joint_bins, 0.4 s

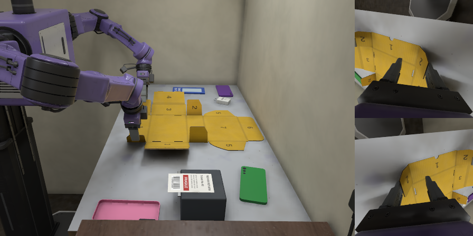R joints 94 45 64 123 -78 -51 86, 381 -40 65, -1 45 -89, -2 89 45, 59. L joints 96 84 62 127 -64 -63 53, 375 234 65, 2 -45 -89, -2 89 -45, 60. Torso joints 753. Base. Camera 532 -953 548, -1 90 -43, 100 1 1

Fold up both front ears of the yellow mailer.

118 90 129 109 106 141 154 160 119 92 124 129 98 159 157 161 126 128 128 128
